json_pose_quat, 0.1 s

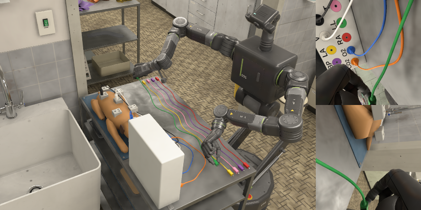R 473 -506 71, -9 -67 -74, 98 -20 5, 1, tips 15 35 124, 16 58 125, 7 44 64, -10 41 57, -21 41 52. L 554 251 69, 24 85 -46, -94 33 13, 0, tips 15 -36 124, 16 -58 125, 7 -45 63, -10 -41 57, -22 -41 51. Base. Camera 1389 915 1141, -48 -64 -60, -81 58 4
{"right": {"position": [0.473, -0.506, 0.071], "rotation": [0.249, 0.728, 0.582, -0.264], "gripper": 0.001, "thumb": [0.015, 0.035, 0.124], "index": [0.016, 0.058, 0.125], "middle": [0.007, 0.044, 0.064], "ring": [-0.010, 0.041, 0.057], "little": [-0.021, 0.041, 0.052]}, "left": {"position": [0.554, 0.251, 0.069], "rotation": [0.388, -0.467, 0.717, 0.342], "gripper": 0.000, "thumb": [0.015, -0.036, 0.124], "index": [0.016, -0.058, 0.125], "middle": [0.007, -0.045, 0.063], "ring": [-0.010, -0.041, 0.057], "little": [-0.022, -0.041, 0.051]}, "base": [0.000, 0.000, 0.000]}

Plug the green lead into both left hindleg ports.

{"right": {"position": [0.499, -0.496, 0.091], "rotation": [0.206, 0.771, 0.569, -0.201], "gripper": 0.000, "thumb": [0.019, 0.065, 0.110], "index": [0.022, 0.028, 0.109], "middle": [0.007, 0.045, 0.062], "ring": [-0.011, 0.042, 0.056], "little": [-0.021, 0.041, 0.051]}, "left": {"position": [0.571, 0.213, 0.080], "rotation": [0.409, -0.390, 0.747, 0.350], "thumb": [0.020, -0.067, 0.109], "index": [0.023, -0.027, 0.109], "ring": [-0.011, -0.042, 0.057], "little": [-0.021, -0.041, 0.052]}}
